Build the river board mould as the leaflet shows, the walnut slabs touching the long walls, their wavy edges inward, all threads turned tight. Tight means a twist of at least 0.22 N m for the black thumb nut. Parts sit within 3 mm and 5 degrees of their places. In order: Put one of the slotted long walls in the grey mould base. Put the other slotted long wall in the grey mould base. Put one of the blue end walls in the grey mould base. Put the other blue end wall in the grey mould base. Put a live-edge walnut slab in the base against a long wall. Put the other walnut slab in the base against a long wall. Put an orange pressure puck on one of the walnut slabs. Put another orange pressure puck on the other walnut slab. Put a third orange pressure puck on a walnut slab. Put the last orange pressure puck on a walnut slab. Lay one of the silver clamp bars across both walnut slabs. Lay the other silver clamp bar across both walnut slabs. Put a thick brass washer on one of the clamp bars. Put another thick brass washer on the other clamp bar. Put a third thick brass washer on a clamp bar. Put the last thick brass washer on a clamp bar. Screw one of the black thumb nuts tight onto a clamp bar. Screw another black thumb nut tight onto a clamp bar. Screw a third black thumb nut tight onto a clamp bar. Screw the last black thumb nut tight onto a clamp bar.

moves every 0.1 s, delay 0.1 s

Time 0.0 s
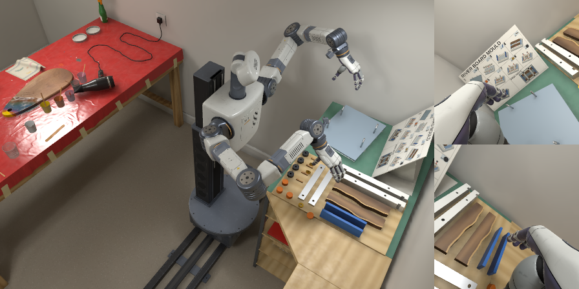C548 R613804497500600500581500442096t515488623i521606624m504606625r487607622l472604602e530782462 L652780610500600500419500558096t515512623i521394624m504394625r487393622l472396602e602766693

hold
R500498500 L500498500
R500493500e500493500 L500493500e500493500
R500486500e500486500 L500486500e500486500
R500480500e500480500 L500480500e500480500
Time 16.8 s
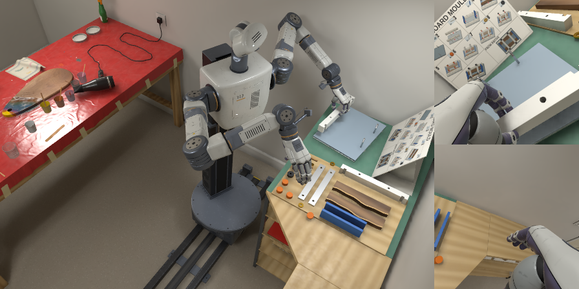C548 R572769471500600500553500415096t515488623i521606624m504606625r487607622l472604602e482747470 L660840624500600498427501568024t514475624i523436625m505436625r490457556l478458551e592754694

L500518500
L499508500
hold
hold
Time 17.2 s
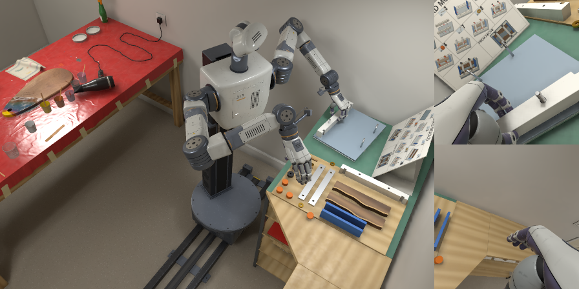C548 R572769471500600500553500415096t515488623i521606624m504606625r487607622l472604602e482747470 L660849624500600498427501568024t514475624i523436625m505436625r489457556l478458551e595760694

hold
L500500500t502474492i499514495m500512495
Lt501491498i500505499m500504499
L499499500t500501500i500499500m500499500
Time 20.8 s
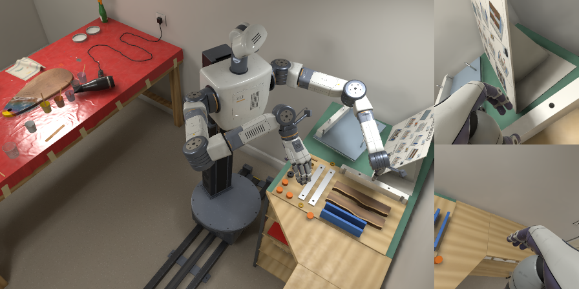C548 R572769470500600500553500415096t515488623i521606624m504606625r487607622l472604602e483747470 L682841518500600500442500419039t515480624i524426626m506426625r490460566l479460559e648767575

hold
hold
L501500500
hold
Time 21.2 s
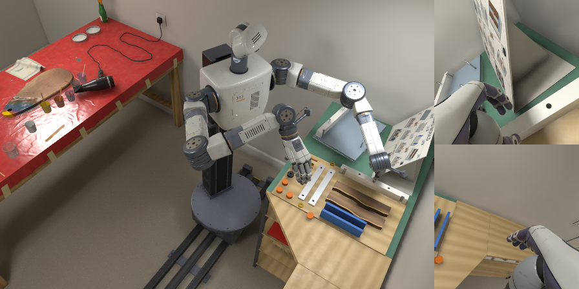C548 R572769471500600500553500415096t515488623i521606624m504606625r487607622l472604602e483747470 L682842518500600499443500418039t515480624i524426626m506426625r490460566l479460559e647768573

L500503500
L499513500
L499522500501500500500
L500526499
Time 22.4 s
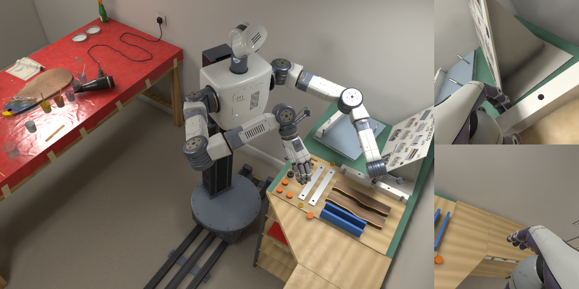C548 R572769471500600500553500415096t515488623i521606624m504606625r487607622l472604602e483747470 L682852518500600500443501418037t515479624i524427626m506428625r490460566l479460559e646774570

L500500500t500495500i500503500m500501500
Lt500496500i500500499m500499500
Lt500496500
Lt500499500i500503500m500502500
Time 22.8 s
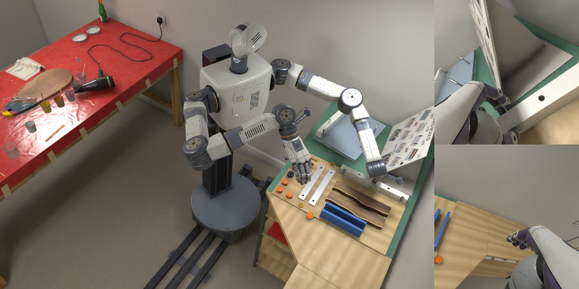C548 R572769471500600500553500415096t515488623i521606624m504606625r487607622l472604602e483747470 L682852518500600500443500418029t515474625i524430625m506429626r490460566l479460559e646774570

Lt501487496i499510498m500508497r500500498l500500499
Lt503475491i498516496m500514495r500500497l500500497
Lt503468487i498518495m500516494
Lr500500497l501500498
L498494503500502500500i498518494m499515494r500500497l501499498
L496487507500504500500l501499498
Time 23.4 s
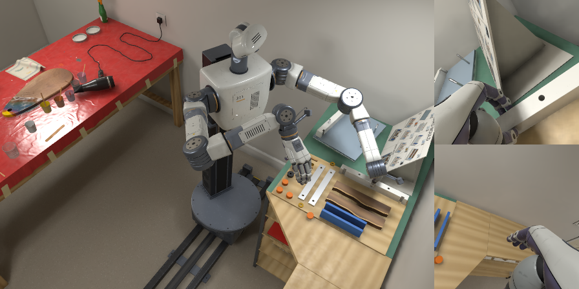C548 R572769471500600500553500415096t515488623i521606624m504606625r487607622l472604602e483747470 L682852518500600500443501418024t515471624i524433625m507432625r490460562l479460556e646774570

L490480517500509500500r500500497l500500498
L482476529500516500500t504468487l500500498e521474544
Re500500500 L474477542500522501500r500499497l500500498e522473558
L469480548500525501500e518480565
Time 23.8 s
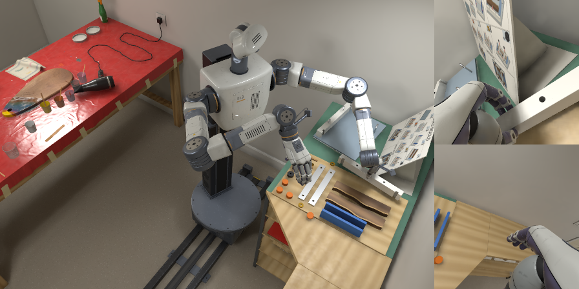C548 R572769470500600500553500415096t515488623i521606624m504606625r487607622l472604602e482747470 L677845526501600500429501429024t514472624i525433625m507432625r490460559l479460553e651768582

L468483551500527501500t505468487r500499498l500499498e513487569
L470485552500529500500e507489571
L477485553500530500500
L486485551501530501500r500499499
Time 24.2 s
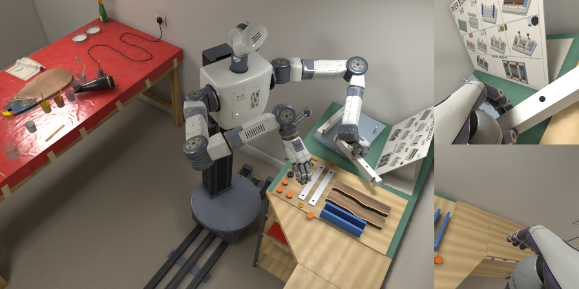C548 R572769471500600500553500415096t515488623i521606624m504606625r487607622l472604602e482747470 L664838547501600500407501462024t515472624i525433625m507432625r490459557l478459551e657761610

L497484549501531501500
L508484544500531501500
L521484542500531500500r499498499e461526588
L532485538500530500500e455530577
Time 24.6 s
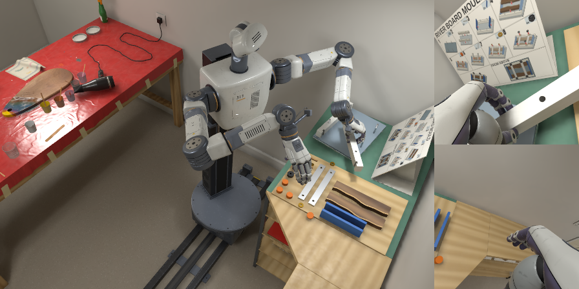C548 R572769471500600500553500415096t515488623i521606624m504606625r487607622l472604602e482747470 L664832567500600500400500506024t515472624i525433625m507432625r490458556l478459551e650764645

L542485537500530500500e455529561
L549485535500530500500e462519544
L551490533500529500500e475512525
L549495530500528499500e485506514
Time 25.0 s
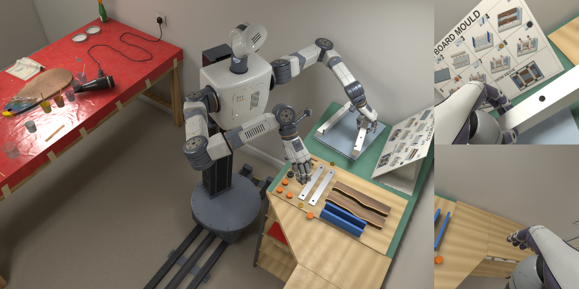C548 R572769471500600500553500415096t515488623i521606624m504606625r487607622l472604602e482747470 L682826582499600500411499546024t515472624i525433625m507432625r490457556l478459551e633775670

L538503523500522499500e494503505
L523510515500513499500
L510511507500506499500
hold
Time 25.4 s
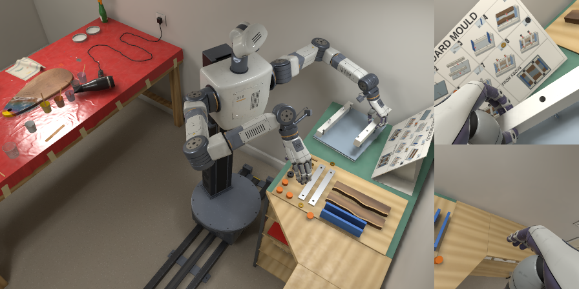C548 R572769471500600500553500415096t515488623i521606624m504606625r487607622l472604602e482747470 L696829590500600500427499568024t515472624i525433625m507432625r490457556l478459551e630776674

L500499500
hold
hold
L499501499
L499504498499498501500
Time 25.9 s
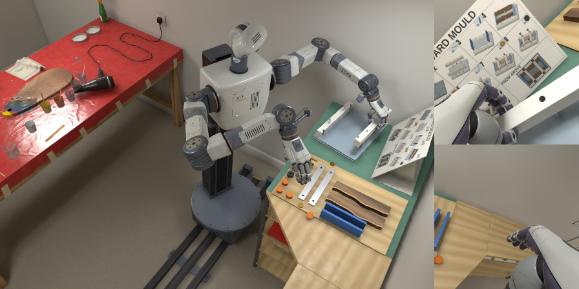C548 R572769471500600500553500415096t515488623i521606624m504606625r487607622l472604602e482747470 L696830591500600500427500568024t515472624i525433625m507432625r490457556l478459551e630776674

L499508498
L500512499
L500518500
L500524501
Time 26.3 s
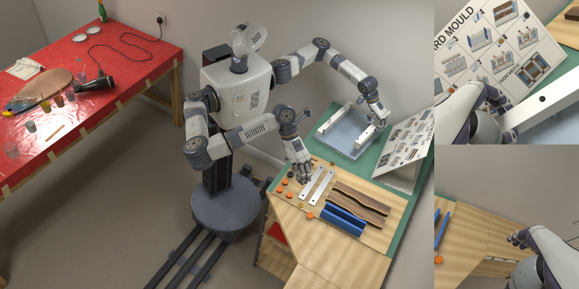C548 R572769471500600500553500415096t515488623i521606624m504606625r487607622l472604602e482747470 L696833590499600499426500567024t515472624i525433625m507432625r490457556l478459551e630776673

L500527501t506468486
L500527500
L499522499
L500516500
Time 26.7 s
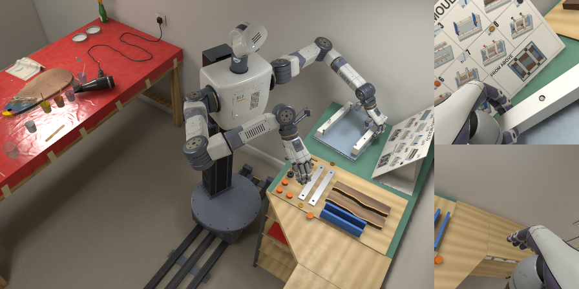C548 R572769471500600500553500415096t515488623i521606624m504606625r487607622l472604602e482747470 L696844590499600500426500567024t516472624i525433625m507432625r490457556l478459551e632774672

L500508499
hold
hold
Lt505469488i497517495m499514495
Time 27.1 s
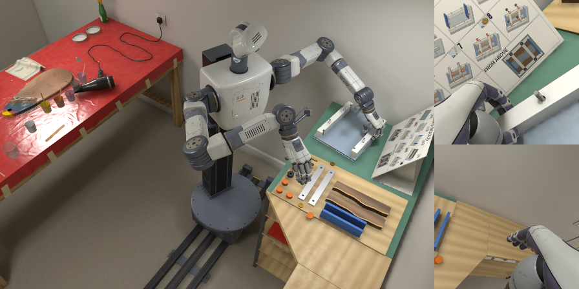C548 R572769471500600500553500415096t515488623i521606624m504606625r487607622l472604602e482747470 L696849590499600499426500567024t516472624i524433625m506432625r490457556l478459551e633774671

Lt502485496i498508498m500507498
Lt500501500i500499500m500499500
Lt500502500i501498500m500498500
Lt500504500i501496500m500496500
L500498500t500507500i500493500m500493500r500502502l500501502
L500496500t500507500i499496500m500496500r500501504l500501503
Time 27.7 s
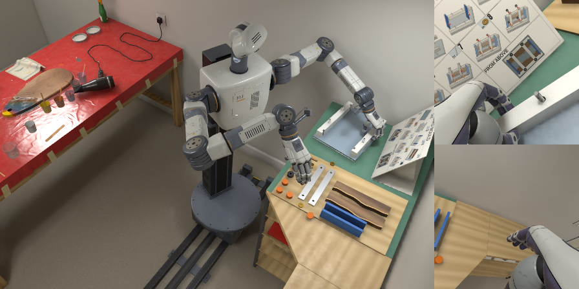C548 R572769471500600500553500415096t515488623i521606624m504606625r487607622l472604602e482747470 L696849590500600499426500567032t515476624i525429625m507429625r490457556l478459551e633774671

L499489500t500504500r500502507l501503504
L498481497500501500500t500501500l501501505
L492472486500505500500t500499500r500500504
L486466472500510500500r500500502l500499503
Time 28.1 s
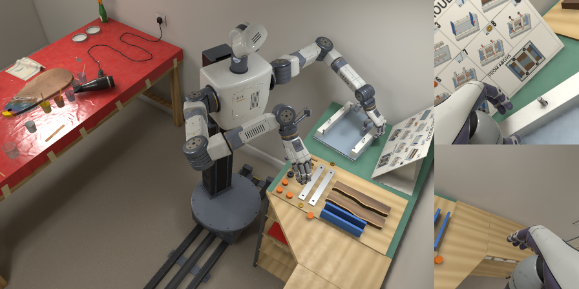C548 R572769471500600500553500415096t515488623i521606624m504606625r487607622l472604602e482747470 L695843589500600499427500568040t515481624i524426625m507426625r490459563l478461557e632774672

L479473458501515500500r500500502l500500502
L475484448501518500500e521494476
L472495443500520500500r500500502
L472500442499521500500r500501501l501500501
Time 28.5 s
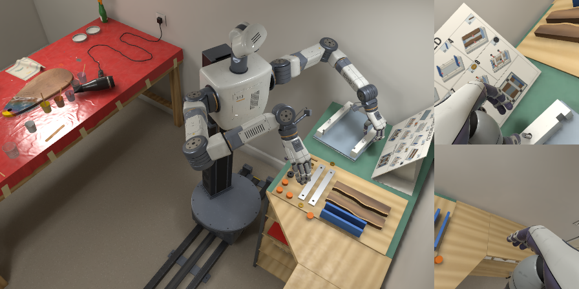C548 R572769471500600500553500415096t515488623i521606624m504606625r487607622l472604602e482747470 L686833571500600500443500582039t515480624i524426625m507426625r490459565l478461559e637772666

L471504443500521500500
L471503443500521500500
L471503443500521500500
L471503442499521500500
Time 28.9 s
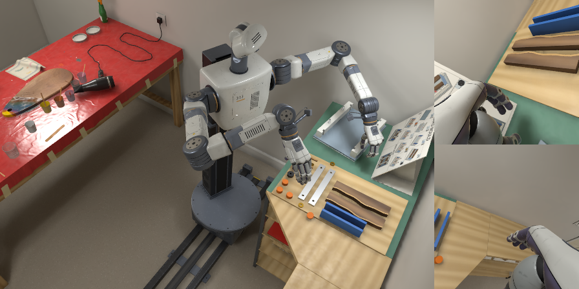C548 R572769471500600500553500415096t515488623i521606624m504606625r487607622l472604602e483747470 L675834547500600500471500596039t515480624i524426625m507426625r490460566l479461560e648766650

L472504443499520500500e517489444
L472504443500520500500e513488443
L472503442500520500500
L471503442500521500500
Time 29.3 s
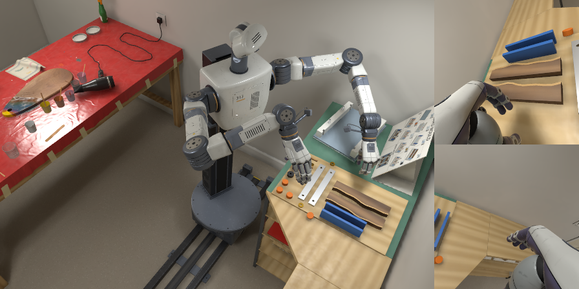C548 R572769471500600500553500415096t515488623i521606624m504606625r487607622l472604602e483747470 L663836523500600501500499600039t515480624i524426625m507426625r490460566l479461560e656761627

L471503442499521500500
L472504443499520500500
L471504443499521500500e492513437
Re500499500 L471504443500521500500e486514437
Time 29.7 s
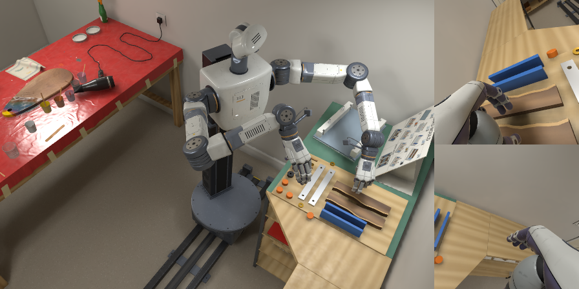C548 R572769471500600500553500415096t515488623i521606624m504606625r487607622l472604602e483747470 L651837499500600500529500596039t515480624i524426625m507426625r490460566l479461560e656764602

L473505446500519500500e481515440
L475507452500517500500
L482509464499513500500
L488510478499508500500
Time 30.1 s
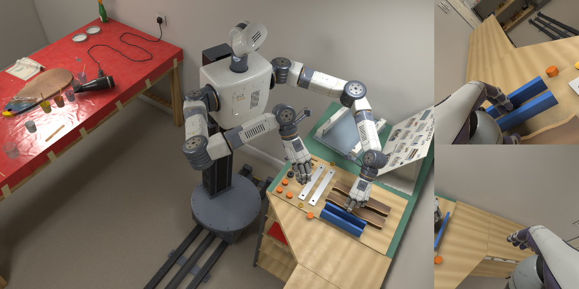C548 R572769470500600500553500415096t515488623i521606624m504606625r487607622l472604602e482746470 L640840478499600501554500584039t515480624i524426625m507426625r490460566l479461560e649770577

L496505490499504500500
L499501497
hold
hold
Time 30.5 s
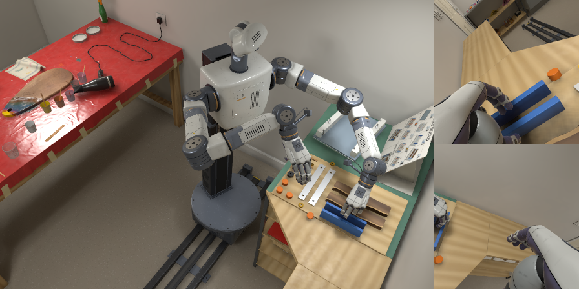C548 R572769471500600500553500415096t515488623i521606624m504606625r487607622l472604602e482746470 L638842474499600500558500581039t515480624i524426625m507426625r490460566l479461560e645774569

L501503500t500495500i500505500m500505500
L501505500500499499500
L501506500i500505500m500505500
L501506500t500496500i500505500m500505500
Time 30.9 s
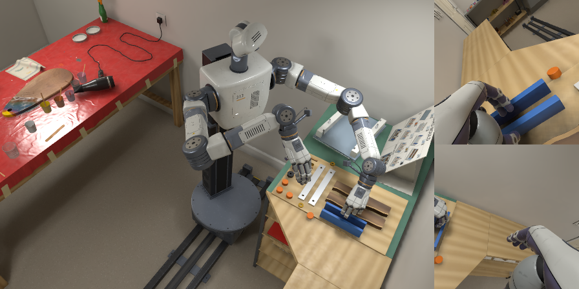C548 R572769471500600500553500415096t515488623i521606624m504606625r487607622l472604602e482746470 L639843473500600500558500582031t515476624i524431625m507430625r490460566l479461560e645774569

L500509500t500496500m500504500
L500513500t500499500i500501500m500501500
L500518500t500493498i499504499m500504499r500500499l500500499
L500521500t499500500i500501500m500501500r501500500l500501500
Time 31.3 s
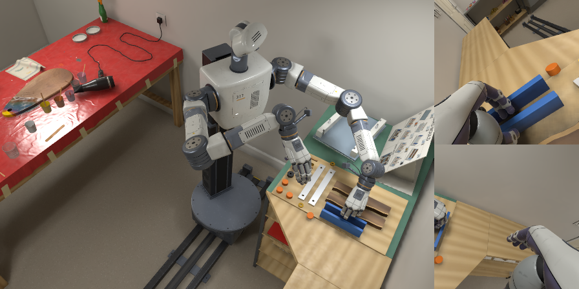C548 R572769471500600500553500415096t515488623i521606624m504606625r487607622l472604602e482746470 L639847474500600500557500582024t515473624i524434625m507434625r490460566l479461560e644776569

L501514500t500492498i499504499m499504499r500500499l500500499
Lt501486496i499507498m499506497r500500497l501500497
L500500500t500502501i500499501m500499501r500500501l500500501
Li501496501l500500501
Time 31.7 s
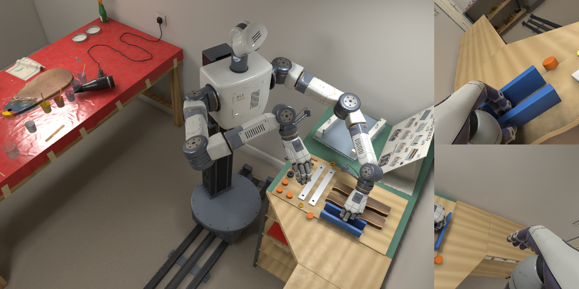C548 R572769471500600500553500415096t515488623i521606624m504606625r487607622l472604602e482746470 L639852474500600500557500582009t515463622i523439624m506439623r490460564l479461558e643780568

Lt500509503i501495501m501496502r500500502
Lt500503501i500498500
hold
hold
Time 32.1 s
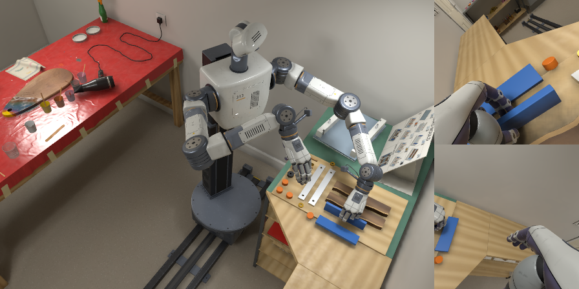C548 R572769471500600500553500415096t515488623i521606624m504606625r487607622l472604602e482746470 L639852474500600500557500582022t515472625i524435626m507435626r490460566l479461559e643780568

hold
hold
hold
hold
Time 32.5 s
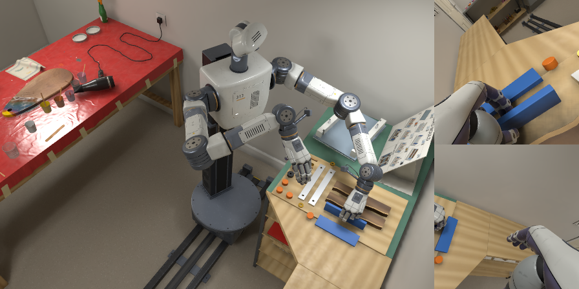C548 R572769471500600500553500415096t515488623i521606624m504606625r487607622l472604602e482746470 L639852474500600500557500582022t515472625i523435625m507435626r490460566l479461559e643780568

hold
Lt500493500i500505500m499506500
hold
Lt500493500i500505500m500506500
Lt500494500i500506500m500506500
Lt500499499i500506500m500501499
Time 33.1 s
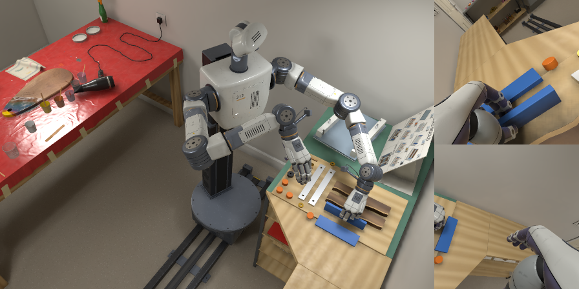C548 R572769471500600500553500415096t515488623i521606624m504606625r487607622l472604602e482746470 L639852474500600500557500582011t515466625i523439626m506440626r490460566l479461559e643780568

L500500500t500496498i500502499m500503498
Lt501490496i499502498m500505497r500499499l500500499
Lt501484495i499504498m500507498r500500497l501500497
L500495501t502483495i499507498m499508497
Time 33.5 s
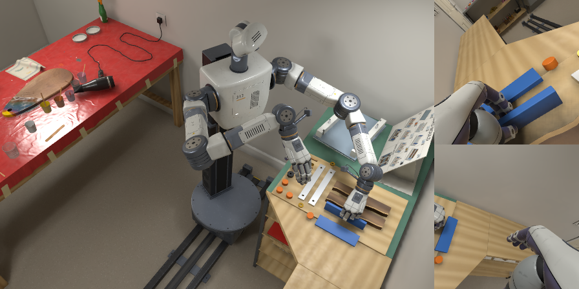C548 R572769471500600500553500415096t515488623i521606624m504606625r487607622l472604602e482746470 L639852474500600500557500582009t515465624i524442625m506441625r490460566l479461559e643780568

L500487504t501484495r500500497l501499497
L502478514r500500497e513482516
L505474531500501499500i498508497r500500497l500500498
L507474547500502500500r500500497l500500498
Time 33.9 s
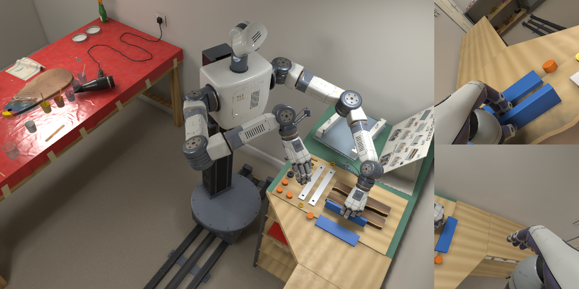C548 R572769470500600500553500415096t515488623i521606624m504606625r487607622l472604602e482746470 L639848476500600500557500582007t515463624i524441626m506441626r490460562l479460555e646777571

L508481558500503500500
L509487563r500499497l500499498e519487561
L510492565501502501500e514489561
L510494566501503501500e508493563
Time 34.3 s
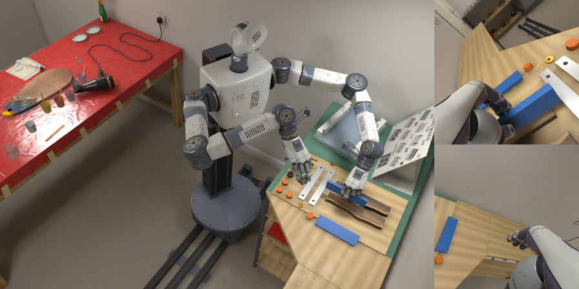C548 R572769471500600500553500415096t515488623i521606624m504606625r487607622l472604602e482747470 L642840498502600499560500580007t515463624i523441626m506442626r490460559l479460553e655769594

L509496565501503501500r499499499l500499499e503498563
L509496566500503500500e499494561
L509497567501503500500
L510494566500503501500r500499499
